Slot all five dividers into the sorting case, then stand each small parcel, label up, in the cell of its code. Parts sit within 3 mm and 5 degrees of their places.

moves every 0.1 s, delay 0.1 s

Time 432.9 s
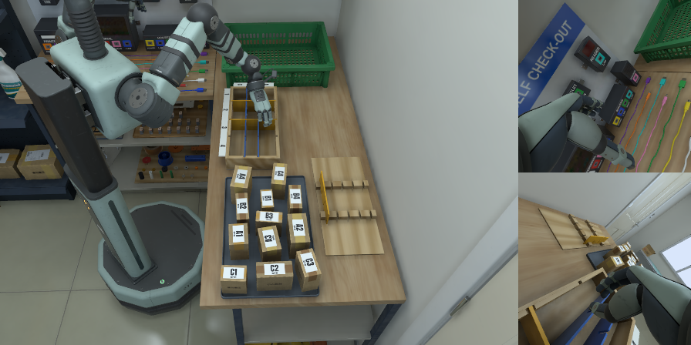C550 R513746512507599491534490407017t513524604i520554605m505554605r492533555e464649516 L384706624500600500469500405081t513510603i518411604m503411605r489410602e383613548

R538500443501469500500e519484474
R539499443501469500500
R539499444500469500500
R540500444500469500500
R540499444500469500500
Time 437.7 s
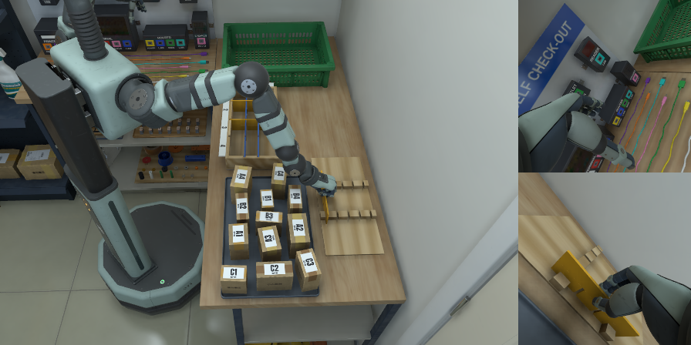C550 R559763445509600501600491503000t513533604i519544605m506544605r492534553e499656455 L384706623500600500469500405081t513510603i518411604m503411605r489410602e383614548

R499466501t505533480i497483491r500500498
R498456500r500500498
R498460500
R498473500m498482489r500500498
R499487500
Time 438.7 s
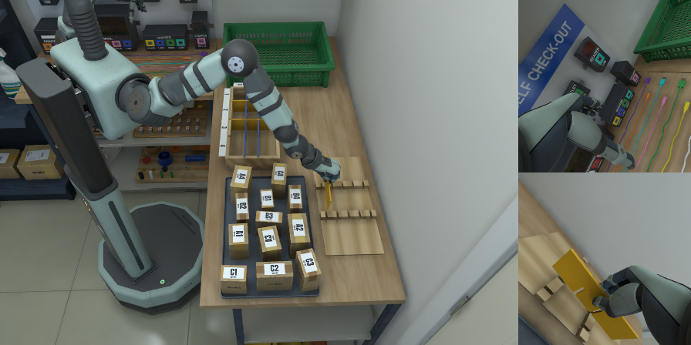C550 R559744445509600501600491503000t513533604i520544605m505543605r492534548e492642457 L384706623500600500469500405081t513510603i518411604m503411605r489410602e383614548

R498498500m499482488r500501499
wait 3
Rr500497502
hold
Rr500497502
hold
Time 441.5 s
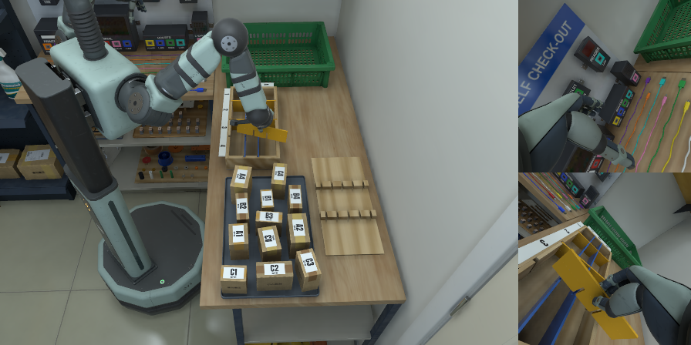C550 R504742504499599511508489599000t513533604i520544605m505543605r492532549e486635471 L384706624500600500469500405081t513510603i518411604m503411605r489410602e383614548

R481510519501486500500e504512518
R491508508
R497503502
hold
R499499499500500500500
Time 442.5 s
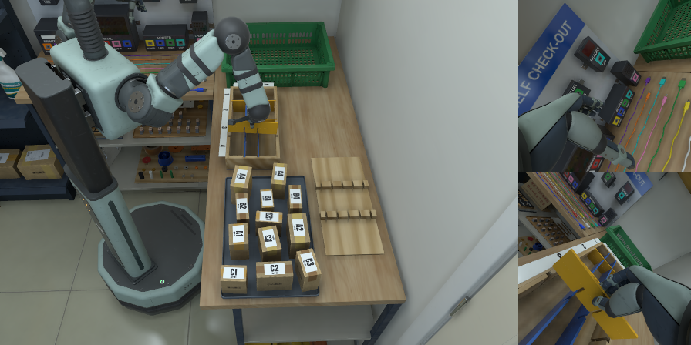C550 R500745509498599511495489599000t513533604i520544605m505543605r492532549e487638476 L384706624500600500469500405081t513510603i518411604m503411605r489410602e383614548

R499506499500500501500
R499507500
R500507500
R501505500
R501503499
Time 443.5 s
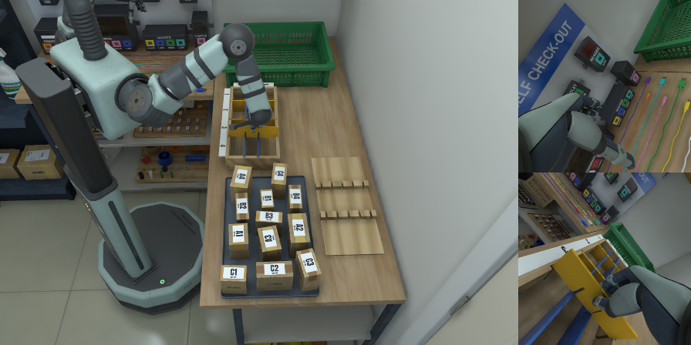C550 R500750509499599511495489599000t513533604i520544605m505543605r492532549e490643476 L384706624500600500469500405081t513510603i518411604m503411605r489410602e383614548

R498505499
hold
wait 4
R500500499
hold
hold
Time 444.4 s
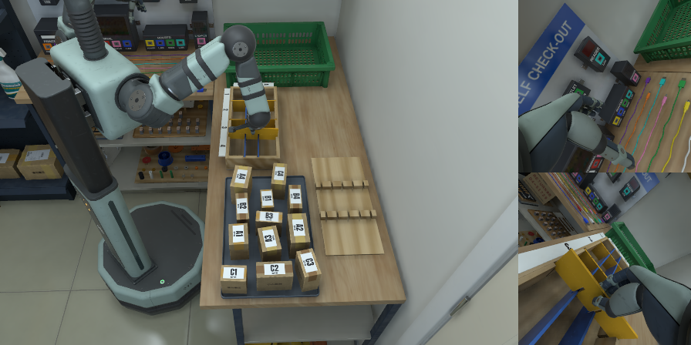C550 R500752508501599511494489599000t513533604i520544605m505543605r492532549e491644477 L384706624500600500469500405081t513510603i518411604m503411605r489410602e383614548

hold
R499503500500500499500
R498508500499500498500
R498512500499500497500
R498513500499500498500
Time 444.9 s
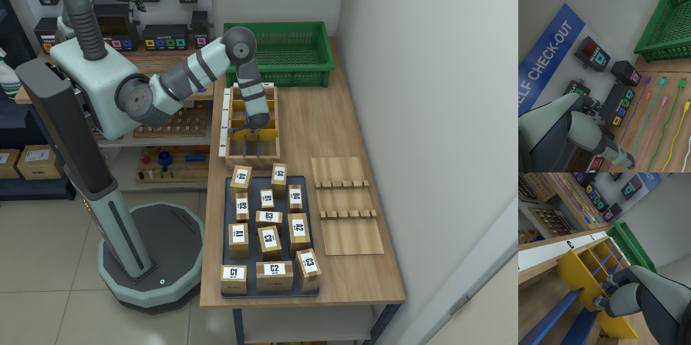C550 R500754509502599510494490599000t513533604i520544605m505543605r492532549e492646477 L384706624500600500469500405081t513510603i518411604m503411605r489410602e383614548

R498514499499500499500
R499514499
R499513499
R499509500
R499505500
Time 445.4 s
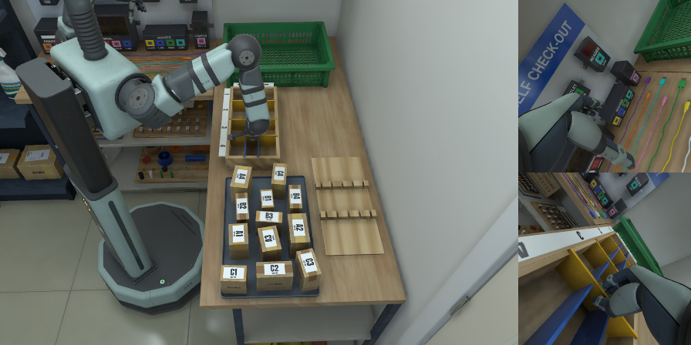C550 R500762509504599509494491599000t513533604i520544605m505543605r492532549e495653479 L384706624500600500469500405081t513510603i518411604m503411605r489410602e383614548

hold
hold
R499500499t503526487i496488494m499486492
Rt501509496i499496498m500495497
Rt500499500i501500500m499500500
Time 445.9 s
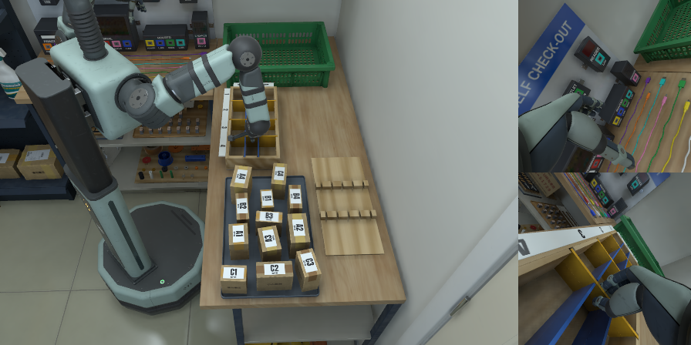C550 R500762509504599509494491599000t513533604i518545605m505544605r492532549e495653479 L384706624500600500469500405081t513510603i518411604m503411605r489410602e383614548

Ri502500500m499500500
Ri501501500m500501500
Rt500500499
Rt500498500i500503500m500503500
Rt500493500i500507500m500509499r500500502
Rt500492501i499508500m500510499r500501504
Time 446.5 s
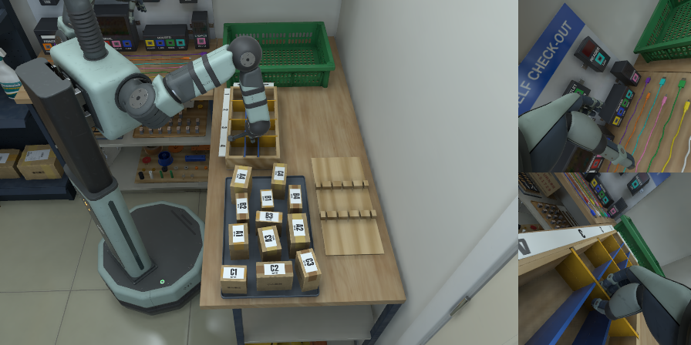C550 R500763508504600509494491599007t513529604i521548605m505548605r492532549e495653479 L384706624500600500469500405081t513510603i518411604m503411605r489410602e383614548

Rt500496501i499505501m500506500
R499498500i500502500r500501504
R499495500r500501503
R499490500m501499500
R499482499
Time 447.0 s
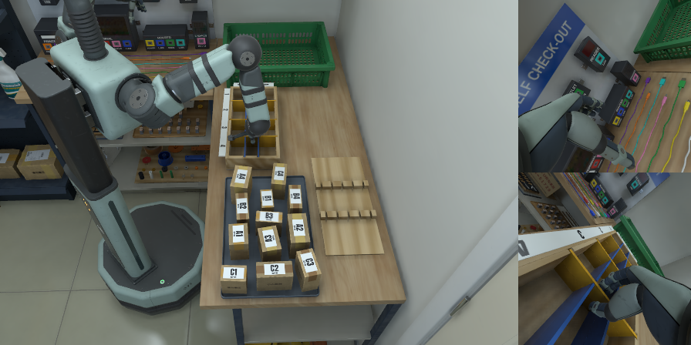C550 R500761509504600509494491599016t513525605i520553605m505554605r492533555e494652479 L384706624500600500469500405081t513510603i518411604m503411605r489410602e383614548

R499476499
R499478500
R499485500
R499493500
hold
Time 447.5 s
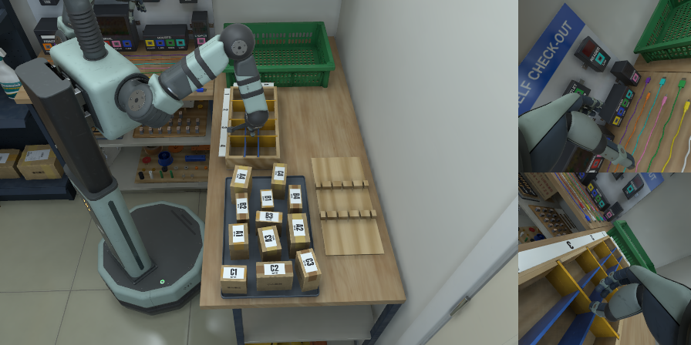C550 R500752509504600509494491599016t513525605i520553605m506553605r492534555e490644478 L384706624500600500469500405081t513510603i518411604m503411605r489410602e383614548

hold
R503492494500504500500t499497500i499504501m500504500
R507484486500509500500t499493500i499507501m500507500
R514477473499516500500t500490500i500510500m500510500
R519475461499523501500t500489500i500511500m500511500
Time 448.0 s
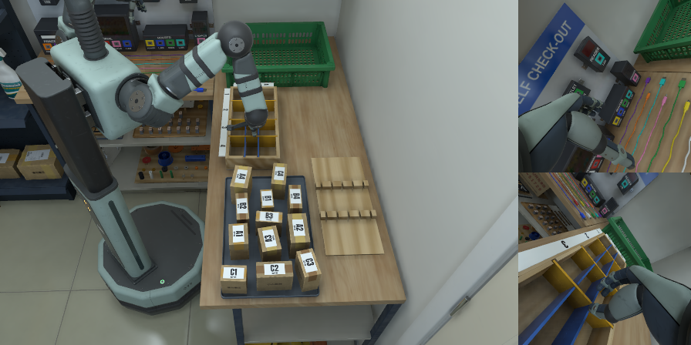C550 R503747503505600508507492599028t512519605i520560606m506560605r492534555e488638473 L384706624500600500469500405081t513510603i518411604m503411605r489410602e383614548

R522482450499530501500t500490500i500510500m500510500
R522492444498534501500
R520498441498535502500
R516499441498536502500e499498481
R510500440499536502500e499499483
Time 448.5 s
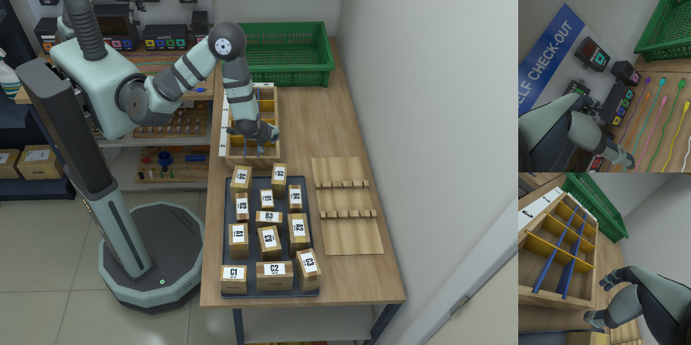C550 R513742477505600503556495583047t512510605i520569606m506569605r492534555e485633461 L384706623500600500469500405081t513510603i518411604m503411605r489410602e383614548

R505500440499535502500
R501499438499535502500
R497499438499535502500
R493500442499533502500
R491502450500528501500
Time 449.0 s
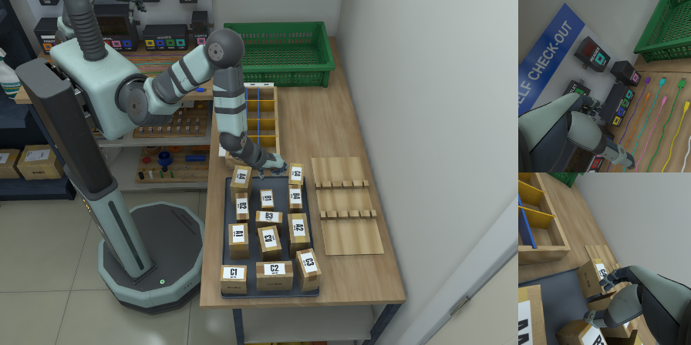C550 R515743443501600500596499528047t512510605i520569606m506569605r492534555e484632451 L384706623500600500469500405081t513510603i518411604m503411605r489410602e383614548

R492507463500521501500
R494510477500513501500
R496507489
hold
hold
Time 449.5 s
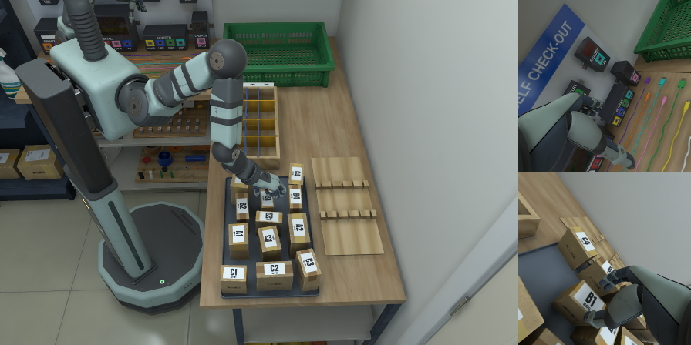C550 R512746431500600501600500507047t512510605i520569606m506569605r492534555e486635446 L384706623500600500469500405081t513510603i518411604m503411605r489410602e383614548

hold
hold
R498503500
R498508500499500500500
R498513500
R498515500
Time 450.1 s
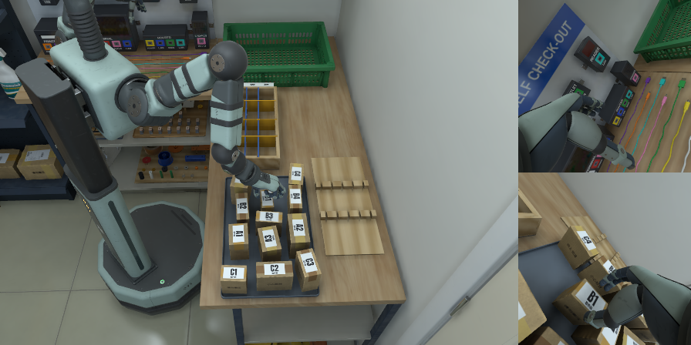C550 R512748432500600500600500507047t512510605i520569606m506569605r492534555e488638445 L384706623500600500469500405081t513510603i518411604m503411605r489410602e383614548

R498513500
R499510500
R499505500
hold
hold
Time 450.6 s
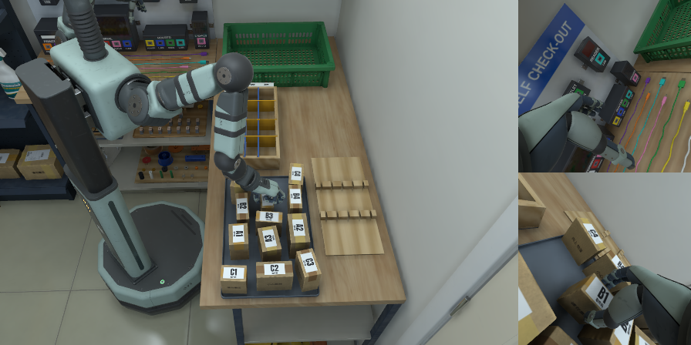C550 R512754432500600500600500507047t512510605i520569606m506569605r492534555e490642442 L384706623500600500469500405081t513510603i518411604m503411605r489410602e383614548

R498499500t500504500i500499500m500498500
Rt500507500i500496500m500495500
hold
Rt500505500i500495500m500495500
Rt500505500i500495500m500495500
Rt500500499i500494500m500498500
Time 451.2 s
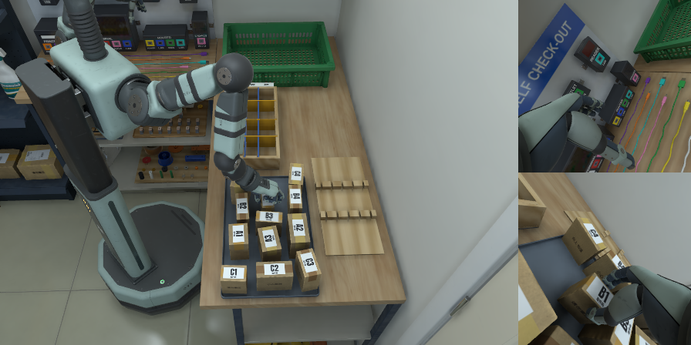C550 R512754432500600500600500507037t512516605i520565606m506565605r492534555e490642442 L384706623500600500469500405081t513510603i518411604m503411605r489410602e383614548

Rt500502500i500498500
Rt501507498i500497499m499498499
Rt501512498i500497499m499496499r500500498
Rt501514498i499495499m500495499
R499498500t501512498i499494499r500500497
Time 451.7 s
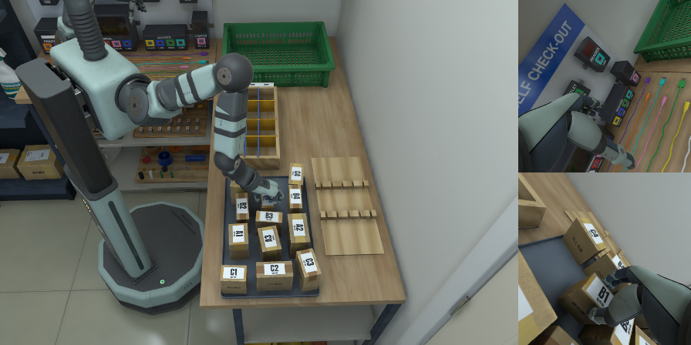C550 R512754432500600500600500507034t513517604i520563605m505563605r492534555e490642442 L384706623500600500469500405081t513510603i518411604m503411605r489410602e383614548

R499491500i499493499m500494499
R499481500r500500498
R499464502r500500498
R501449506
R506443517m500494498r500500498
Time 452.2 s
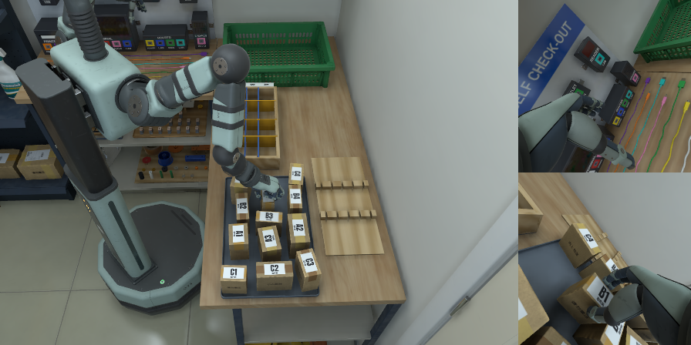C550 R512744432500600500600500507033t513517605i520563605m505563605r492534551e483631451 L384706623500600500469500405081t513510603i518411604m503411605r489410602e383614548

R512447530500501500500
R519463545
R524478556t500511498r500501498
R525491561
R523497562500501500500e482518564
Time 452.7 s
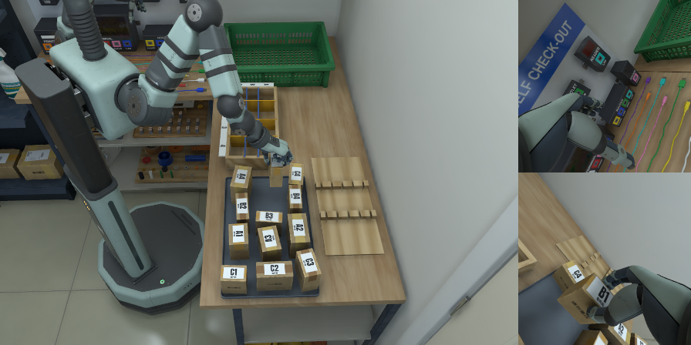C550 R521724453500600499600500507033t513517605i520563605m506563605r492534548e469624484 L384706624500600500469500405081t513510603i518411604m503411605r489410602e383614548

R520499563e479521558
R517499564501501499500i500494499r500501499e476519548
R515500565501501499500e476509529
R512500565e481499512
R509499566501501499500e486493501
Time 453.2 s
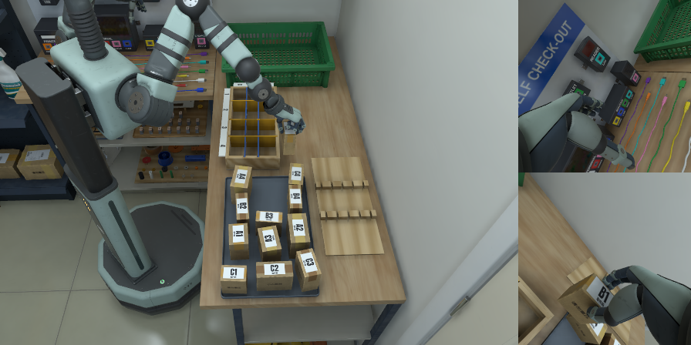C550 R531724487500600499600500506033t512517605i520563605m506563605r492535547e458630504 L384706624500600500469500405081t513510603i518411604m503411605r489410602e383614548

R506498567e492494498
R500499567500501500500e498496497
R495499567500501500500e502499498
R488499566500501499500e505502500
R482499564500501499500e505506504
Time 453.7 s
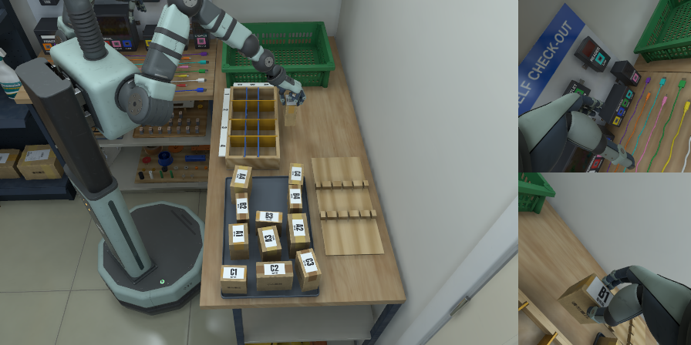C550 R532724522500600500600500504033t512517605i520563605m506563605r492536547e456629503 L384706624500600500469500405081t513510603i518411604m503411605r489410602e383614548

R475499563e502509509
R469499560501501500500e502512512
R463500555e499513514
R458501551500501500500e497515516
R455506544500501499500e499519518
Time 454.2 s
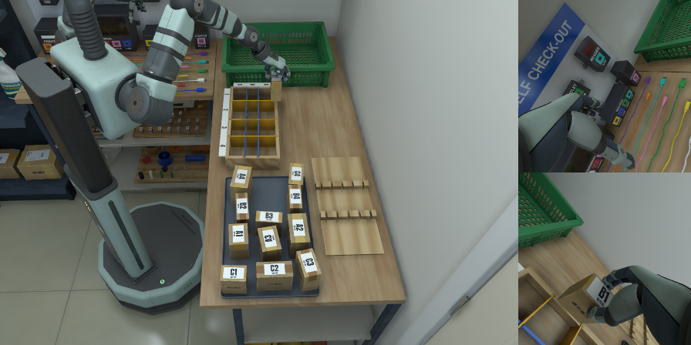C550 R517724554500600501600500501033t512517605i520563605m506563605r492536547e455634509 L384706624500600500469500405081t513510603i518411604m503411605r489410602e383614548

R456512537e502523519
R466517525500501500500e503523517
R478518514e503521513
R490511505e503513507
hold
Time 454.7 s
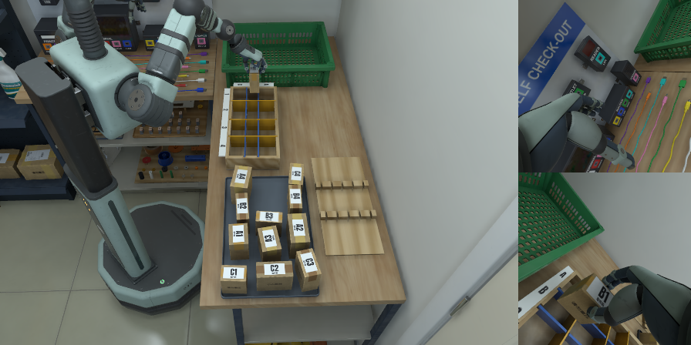C550 R500730568501600500600499500033t512517605i520563605m506563605r492536547e456642516 L384706624500600500469500405081t513510603i518411604m503411605r489410602e383614548

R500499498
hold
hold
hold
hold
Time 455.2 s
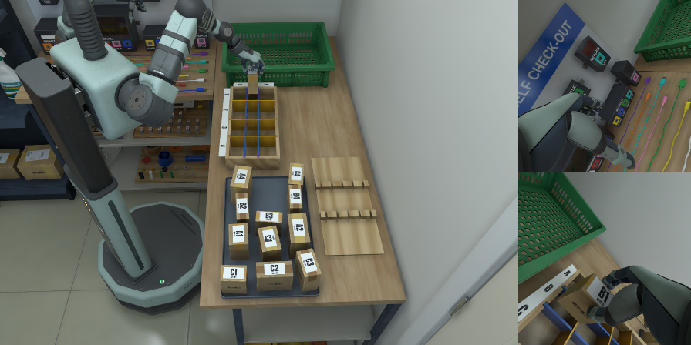C550 R499731569500600500600500500033t512517605i520563605m506563605r492536547e456643516 L384706624500600500469500405081t513510603i518411604m503411605r489410602e383614548

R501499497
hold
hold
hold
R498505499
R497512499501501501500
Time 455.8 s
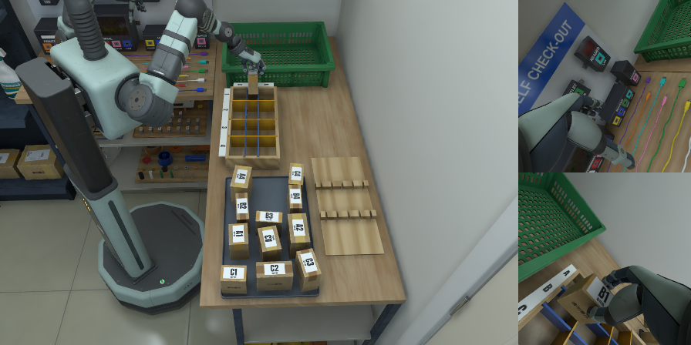C550 R500732568501600500600499500033t512517605i520563605m506563605r492536547e457644516 L384706624500600500469500405081t513510603i518411604m503411605r489410602e383614548

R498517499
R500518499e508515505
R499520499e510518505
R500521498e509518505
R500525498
